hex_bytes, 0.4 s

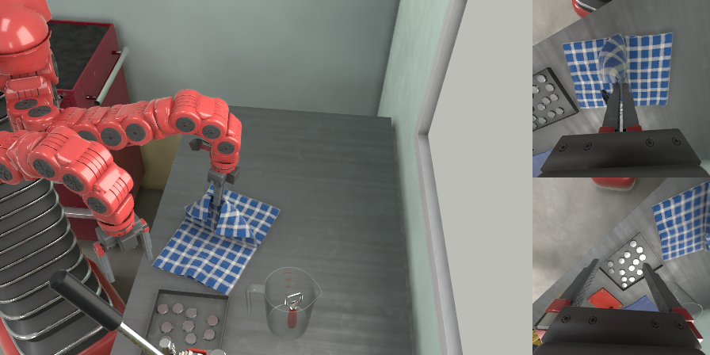R -283 954 678, 0 100 0, 78 0 63, 80. L -115 1037 946, -15 99 6, 42 0 91, 3. Camera 1184, 1 71 70, 100 -1 0

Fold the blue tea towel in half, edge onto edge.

7FD80380180080080000083CC516BA81D72C805ED6
